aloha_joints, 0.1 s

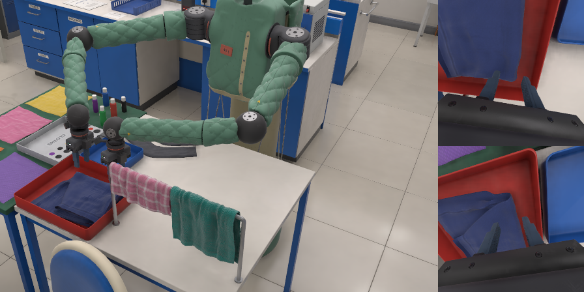R joints 82 53 -97 96 80 -73 -45, 823 -342 96, 8 0 -100, -100 0 -8, 44. L joints 78 10 -91 80 73 -83 152, 824 -164 96, 9 0 -100, -98 16 -9, 43. Torso joints 731. Base. Camera 1940 863 1242, -74 -38 -56, -48 87 4
[1.353, 0.170, -1.585, 1.399, 1.270, -1.452, 2.659, 0.39, 1.433, 0.926, -1.694, 1.682, 1.392, -1.283, -0.777, 0.40, 0.731, 0.000, 0.000, 0.000]

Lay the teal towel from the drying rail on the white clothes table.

[1.362, 0.173, -1.578, 1.407, 1.278, -1.464, 2.662, 0.39, 1.444, 0.929, -1.687, 1.688, 1.400, -1.298, -0.777, 0.40, 0.730, 0.000, 0.000, 0.000]
